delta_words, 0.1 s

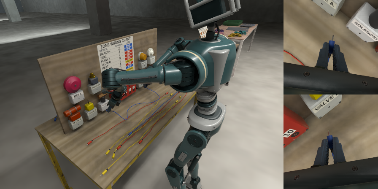R 13 662 1267, -24 86 44, 88 0 48, 11. L -246 661 922, -49 87 11, 22 1 98, 11. Base. Camera 744, -1 51 86, 100 3 0

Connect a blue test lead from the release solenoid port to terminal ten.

R left 27 down 6 near 21 ccw 10 close 11 L right 5 down 5 away 22 cw 10 close 11 B500500500
